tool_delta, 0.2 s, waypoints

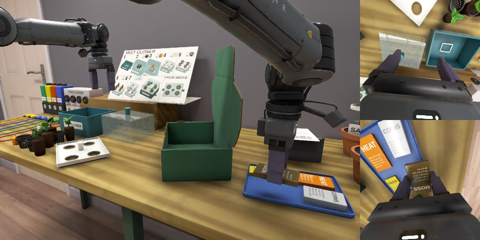R 208 225 427, 0 100 1, -54 0 -84, 52. L -321 79 900, 0 100 0, -85 0 53, 94. Base. Camera 294, 0 24 97, 100 2 0

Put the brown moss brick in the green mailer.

R503545482500500515498 L500500500 B500500500
